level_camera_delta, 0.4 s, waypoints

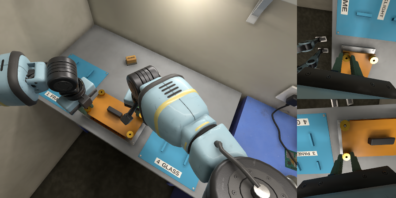R 3 564 227, -1 100 -2, -94 0 33, 23. L -202 565 249, 1 100 0, 59 -1 81, 23. Base. Camera 624, 4 89 46, 100 -4 0

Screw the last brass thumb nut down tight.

R500502501499608498487 L502502498501607500486 B500500500
